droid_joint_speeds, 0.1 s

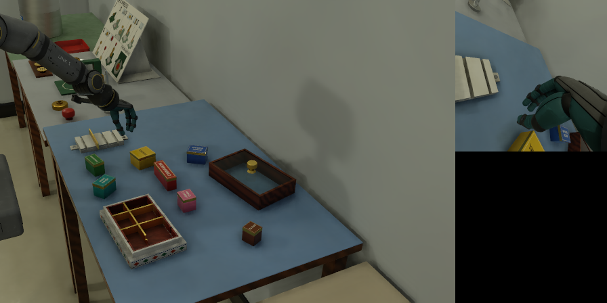R joints 1 19 20 117 -26 6 9, 506 151 80, 9 -8 -99, 87 49 4, 15, tips 13 25 105, 20 53 105, 6 53 106. Torso joints 500. Base. Camera 153 -1139 771, 41 76 -50, 89 -46 3

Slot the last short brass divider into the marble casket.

[-1.92, 0.07, -1.52, 0.00, -0.89, 0.25, 1.94, 0.81, 0.000, 0.000, 0.000, 0.000, 0.000, 0.000, 0.000, 0.000, 0.000, 0.000, 0.000, 0.000, 0.00]
